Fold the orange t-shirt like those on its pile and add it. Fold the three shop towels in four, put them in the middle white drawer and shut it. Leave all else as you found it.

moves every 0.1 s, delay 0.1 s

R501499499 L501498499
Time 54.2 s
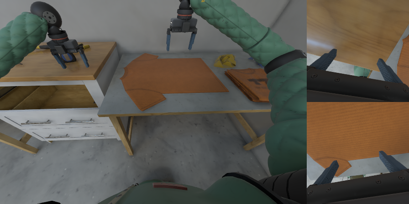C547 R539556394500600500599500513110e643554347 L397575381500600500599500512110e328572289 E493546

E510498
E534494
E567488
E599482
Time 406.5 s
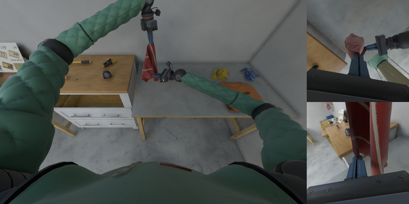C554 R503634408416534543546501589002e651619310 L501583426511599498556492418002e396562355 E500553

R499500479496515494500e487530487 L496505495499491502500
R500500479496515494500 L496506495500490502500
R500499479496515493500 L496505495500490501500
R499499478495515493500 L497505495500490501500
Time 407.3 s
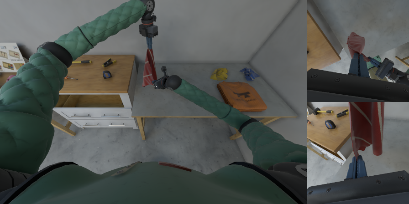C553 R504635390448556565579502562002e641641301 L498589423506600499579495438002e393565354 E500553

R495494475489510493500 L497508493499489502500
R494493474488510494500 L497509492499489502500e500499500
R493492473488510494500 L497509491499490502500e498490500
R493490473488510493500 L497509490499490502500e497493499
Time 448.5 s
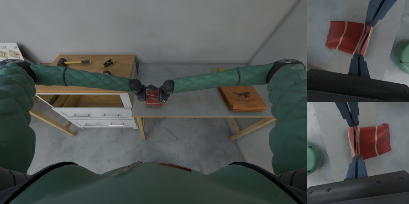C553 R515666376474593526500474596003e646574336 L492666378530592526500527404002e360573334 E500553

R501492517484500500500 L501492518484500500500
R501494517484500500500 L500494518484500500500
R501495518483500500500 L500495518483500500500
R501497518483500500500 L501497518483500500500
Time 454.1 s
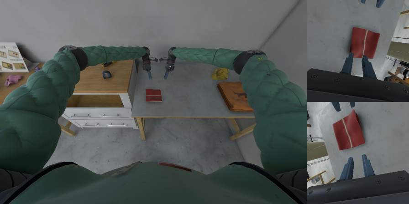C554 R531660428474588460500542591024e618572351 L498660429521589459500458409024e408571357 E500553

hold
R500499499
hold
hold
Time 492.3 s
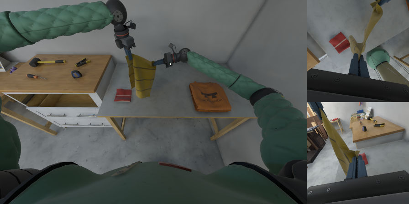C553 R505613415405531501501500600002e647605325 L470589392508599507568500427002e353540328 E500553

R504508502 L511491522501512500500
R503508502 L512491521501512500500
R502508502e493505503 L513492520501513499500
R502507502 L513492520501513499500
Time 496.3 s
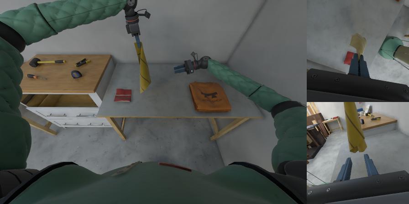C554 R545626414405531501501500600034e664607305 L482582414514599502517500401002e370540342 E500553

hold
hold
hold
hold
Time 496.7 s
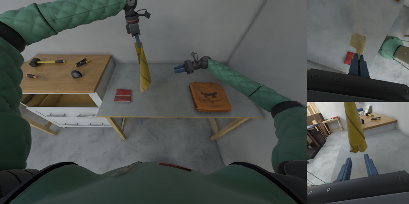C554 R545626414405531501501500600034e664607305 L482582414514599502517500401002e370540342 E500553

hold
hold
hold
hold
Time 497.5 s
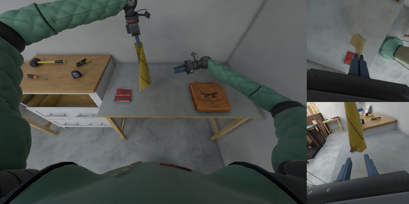C554 R545626414405531501501500600034e664607305 L482582414514599502517500401002e370540342 E500553

hold
hold
hold
hold
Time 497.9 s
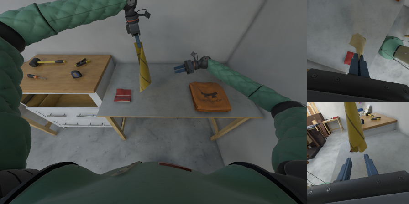C554 R545626414405531501501500600034e664607305 L482582414514599502517500401002e370540342 E500553

hold
hold
hold
hold
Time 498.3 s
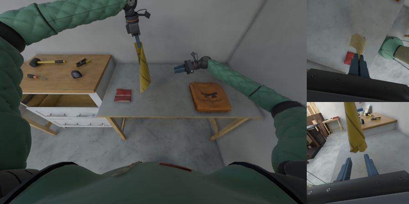C554 R545626414405531501501500600034e664607305 L482582414514599502517500401002e370540342 E500553

hold
hold
hold
hold
hold
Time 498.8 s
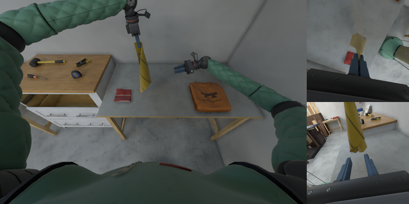C554 R545626414405531501501500600034e664607305 L482582414514599502517500401002e370540342 E500553

hold
hold
hold
hold
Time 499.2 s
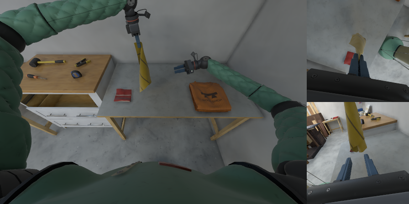C554 R545626414405531501501500600034e664607305 L482582414514599502517500401002e370540342 E500553

hold
hold
L500498500501507502500
L501498502501513504500
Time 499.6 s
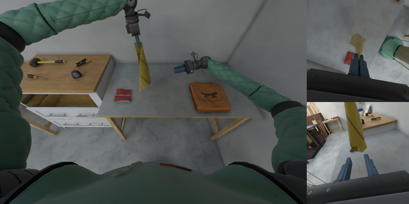C554 R545626414405531501501500600034e664607305 L482582414514599502517500401002e370540342 E500553

L502499502501516505500
L502499502502516506500
L501499502502516506500e516497509
L501498501502516505500
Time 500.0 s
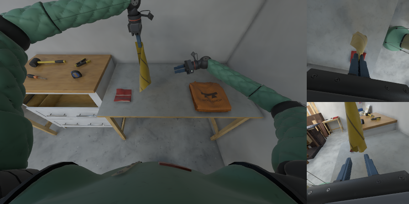C554 R545626414405531501501500600034e664607305 L483582415507600502495502400002e374539344 E500553

L501499501501516505500
L501499502501516505500
L501498502502516505500
L501498502502516505500
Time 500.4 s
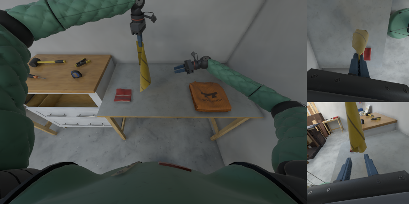C554 R545626414405531501501500600034e664607305 L484582417500600503471503404002e378537346 E500553

L501498501502516505500e514496507
L501498501501516505500
L501498501501515505500
L501499502502516505500
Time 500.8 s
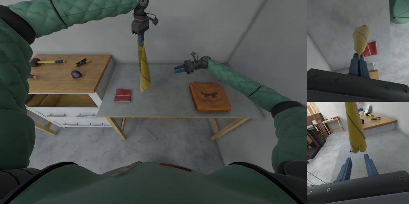C554 R545626414405531501501500600034e664607305 L485582418493600506449502414002e381534347 E500553

L501499502504515504500
L501499501506514504500
L501498501508514504500
L501497501509514503500
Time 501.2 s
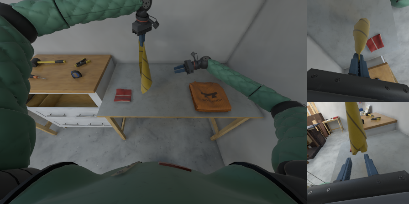C554 R545626414405531501501500600034e664607305 L486582419488598514430502428002e382533348 E500553

L501498501509514503500e501497500
L501499501509514503500
L501498501509514503500
L501499502508514503500
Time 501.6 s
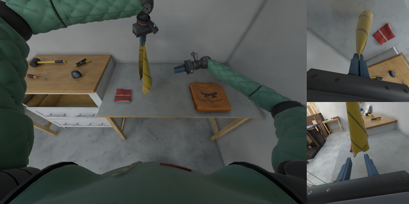C554 R545626414405531501501500600034e664607305 L487582420488595529417506445002e380531347 E500553

L501499502508514503500
L500499501509514503500
L501498500509514503500
L501498501509514503500
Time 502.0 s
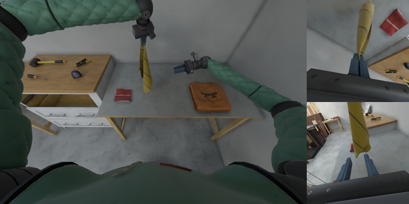C554 R545626414405531501501500600034e664607305 L488582422491590543407507465002e377531345 E500553

L501498501509514504500
L501499501509514504500
L501499501508514503500
L501499501508514503500
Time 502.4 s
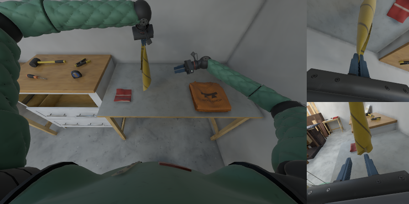C553 R545626414405531501501500600034e664607305 L489582423496583556401505486002e374532343 E500553

L500498501509514503500e493502496
L500498501509513503500
L500498500505509502500
hold
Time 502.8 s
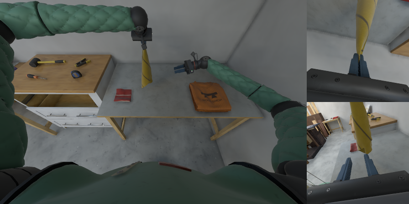C554 R545626414405531501501500600034e664607305 L490582424505575566400500507002e370531340 E500553

hold
hold
hold
hold
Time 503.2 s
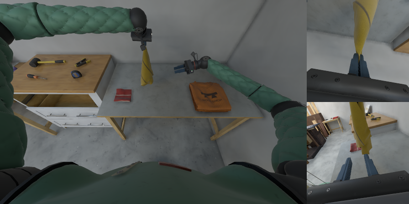C554 R545626414405531501501500600034e664607305 L490582424506574566400500510002e369532340 E500553

L497498499
hold
hold
hold
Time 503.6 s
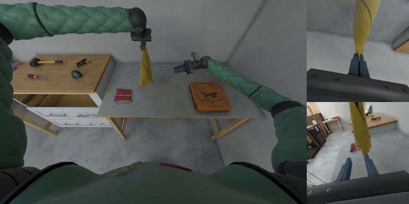C553 R545626414405531501501500600034e664607305 L489582424506574566400500509002e369532340 E500553

hold
hold
hold
hold
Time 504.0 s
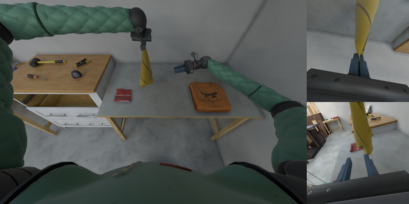C554 R545626414405531501501500600034e664607305 L489582424506575566400500509002e369532340 E500553

hold
hold
hold
hold
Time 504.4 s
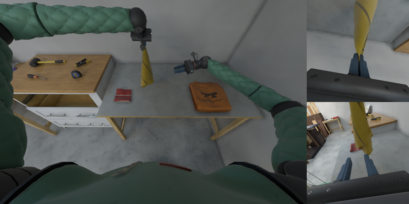C553 R545626414405531501501500600034e664607305 L489582424506575566400500509002e369532340 E500553

hold
hold
hold
hold
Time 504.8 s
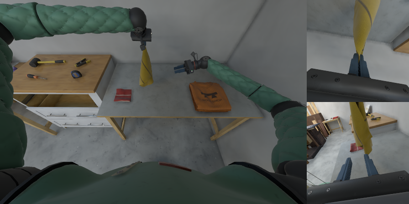C554 R545626414405531501501500600034e664607305 L489582424506575566400500509002e369532340 E500553

hold
hold
hold
hold
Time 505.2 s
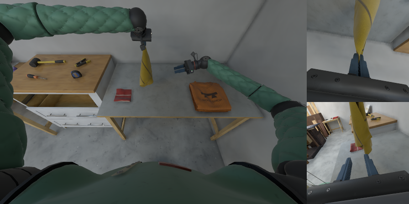C553 R545626414405531501501500600034e664607305 L489582424506575566400500509002e369532340 E500553

hold
hold
hold
hold
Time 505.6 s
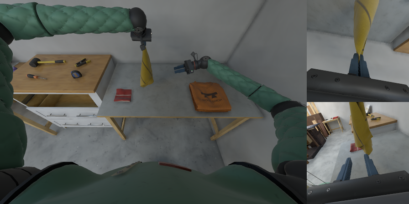C554 R545626414405531501501500600034e664607305 L489582424506575566400500509002e369532340 E500553

hold
hold
hold
hold
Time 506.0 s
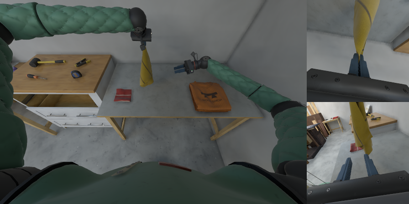C554 R545626414405531501501500600034e664607305 L489582424506575566400500509002e369532340 E500553

hold
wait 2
R492498499501495499500 L499499495500505500500
R485498500501490498500 L499499492500509500500
R481498501501488497500 L498499491500511499500
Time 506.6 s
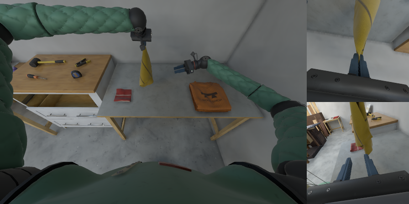C553 R544626414405531498498499600034e662607307 L489582424508575566401499512002e368532339 E500553

R481497501501487497500 L498498491500511499500
R482498500501487497500 L498498491501511500500
R483498500501488497503 L500499491500511500500
R484498500501488498500e472497528 L500499491500511500500
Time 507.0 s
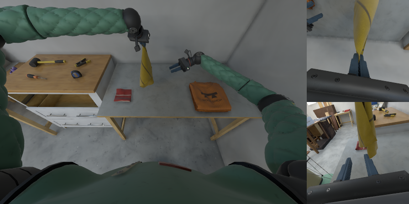C554 R536626414408535481479499598034e654607317 L490582420519574564404500528002e363533335 E500553

R483497500501488498500 L499498491500511500500
R483498500501488497495 L499498491500511500500
R483498501502488497500 L499498491500511499500
R482499501502488497500 L499499490500511499500
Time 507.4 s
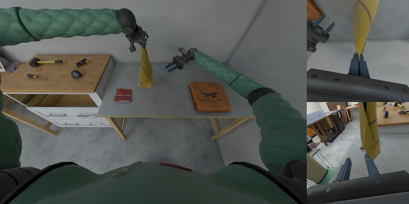C554 R529626415414538465461498592037e644605326 L490582417528574560410499543002e358534332 E500553

R482498500501488497500 L500499490500511500500
R483498500501488497500 L500499491500511500500
R484497500501488498500e464492526 L500498491500511500500
R483498500501487498500 L500498491500511500500
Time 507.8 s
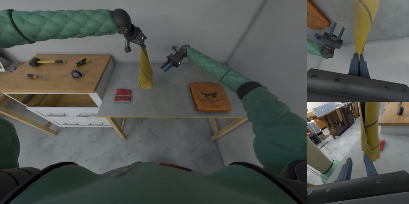C554 R522625416424542451445499584032e633604335 L490582413538574555418500557002e354536329 E500553

R484498500502488497500 L500498491500511500500
R484499500502488497503 L500499491500510500500
R485498500501489498500 L501498492500510500500
R490498500500493499500 L501498494
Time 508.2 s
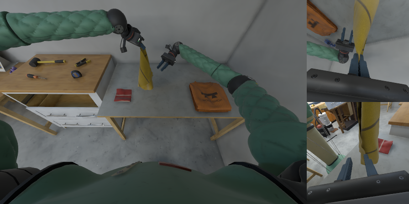C554 R515626416436546439431499572032e621600344 L490583410546574548428500570002e351537326 E500553

R497499499500497499496
L502498498500501500500
hold
hold
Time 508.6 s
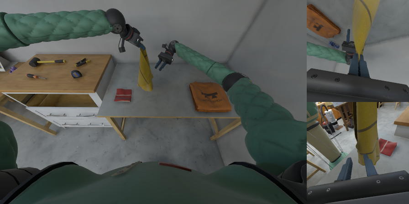C554 R513626416441547434426500567031e616599346 L490582409549574545432500574002e351538325 E500553

R501498499
hold
hold
hold
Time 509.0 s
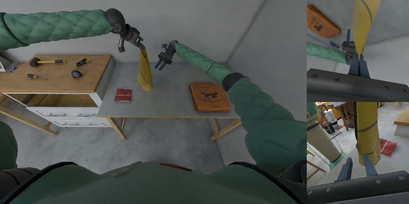C554 R513625417441547434426500567031e616599346 L490582409549574545433500574002e350538325 E500553

hold
hold
L503499498
R502499499 L504499498
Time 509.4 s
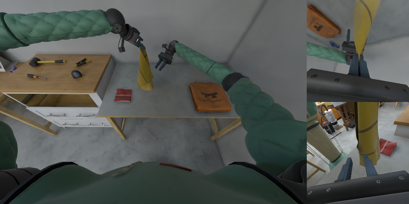C554 R513625417441547434426500567031e616599346 L490582409549574545432500574002e351538325 E500553

R503499499
hold
L502498498
hold
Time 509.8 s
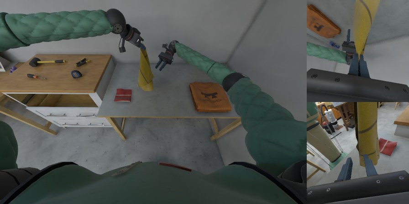C554 R513626417441547434426500567031e616599346 L490583409549574545432500574002e351538325 E500553

hold
hold
hold
hold
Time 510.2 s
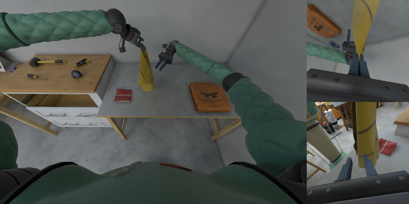C554 R513626417441547434426500567031e616599346 L490582409549574545432500574002e351538325 E500553

hold
hold
hold
hold
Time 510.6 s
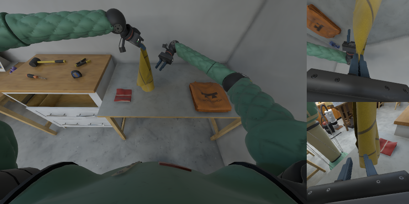C554 R513626417441547434426500567031e616599346 L490582409549574545432500574002e351538325 E500553

hold
hold
hold
hold
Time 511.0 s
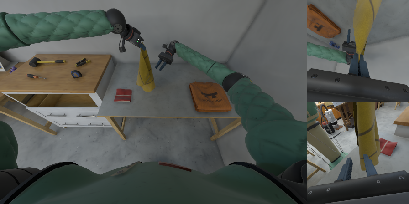C554 R513626417441547434426500567031e616599346 L490582409549574545432500574002e351538325 E500553

hold
hold
hold
hold
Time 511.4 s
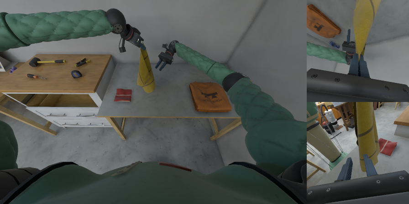C554 R513626417441547434426500567031e616599346 L490582409549574545432500574002e351538325 E500553

hold
hold
hold
hold
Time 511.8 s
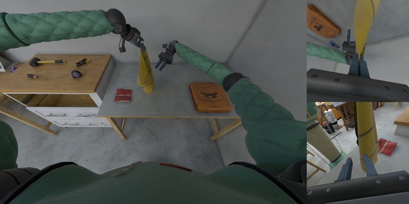C554 R513626417441547434426500567031e616599346 L490582409549574545432500574002e351538325 E500553

hold
hold
hold
hold
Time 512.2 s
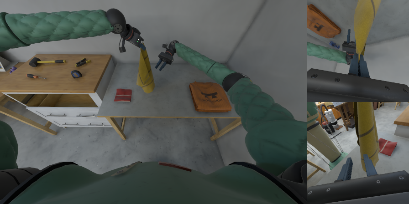C554 R513626417441547434426500567031e616599346 L490582409549574545432500574002e351538325 E500553

hold
hold
hold
hold
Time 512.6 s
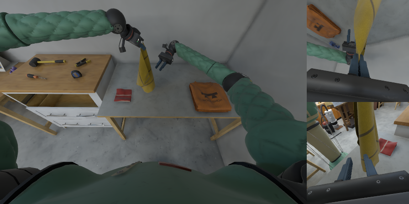C554 R513626417441547434426500567031e616599346 L490582409549574545432500574002e351538325 E500553

hold
hold
hold
hold
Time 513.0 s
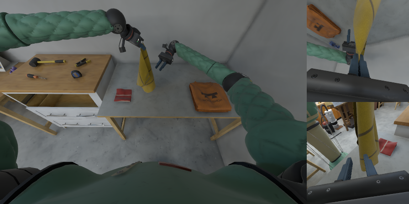C554 R513626417441547434426500567031e616599346 L490582409549574545432500574002e351538325 E500553

hold
hold
hold
R506496494500507501500
R511492490499513502500e525507485
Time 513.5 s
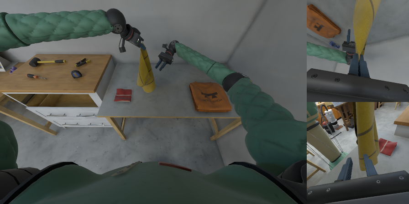C554 R513626417441547434426500567031e616599346 L490582409549574545432500574002e351538325 E500553

R514490488498515503500e530507482
R510489488498515504500e526508482 Le505500505
R507491489498515503500
R504492489498515503500
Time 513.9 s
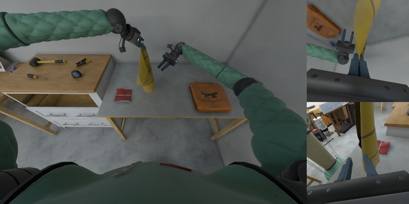C554 R517622412427543447441499581031e631602337 L491582408549574545433500574002e351537325 E500553

R501492488498516503500
R499492487498516504500
R497491488499515504500
R494492487499515503500e515505485
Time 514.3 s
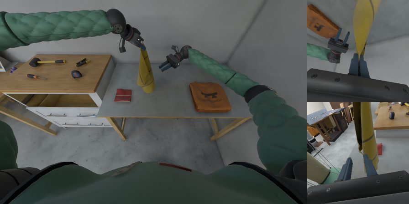C554 R518619408415538465462500592031e643605327 L490583409549574545432500574002e351537326 E500553

R489492487499515503500e514504486
R487492486499515504500e511506487
R483493486500515504500e508506489
R483493487500514503500
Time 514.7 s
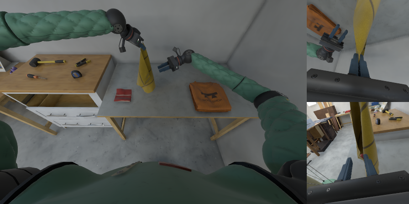C553 R513616403407534485484500599031e652606320 L490582409549574545432500574002e351537326 E500553

R489495492499508502500
R496497497500503501500
R499498499
hold
